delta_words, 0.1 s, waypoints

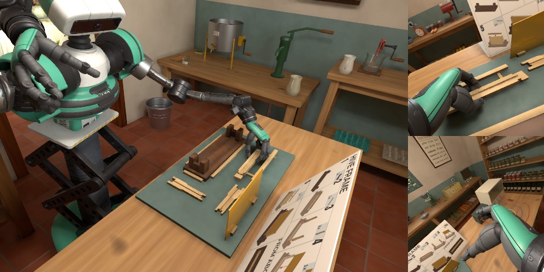R -213 183 429, 85 51 -15, -18 0 -98, 96, tips 15 -12 123, 21 106 124, 4 106 125, -13 107 122, -28 104 102. L 238 593 790, -11 95 -29, -84 7 54, 22, tips 15 -28 124, 23 -64 125, 7 -64 125, -10 -40 65, -21 -39 59. Base. Camera 629, 4 54 84, 100 -7 0

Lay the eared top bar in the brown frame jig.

R left 1 away 1 L up 2 close 15t502475491i499512496m499513495r500500497l501499497 B500501500
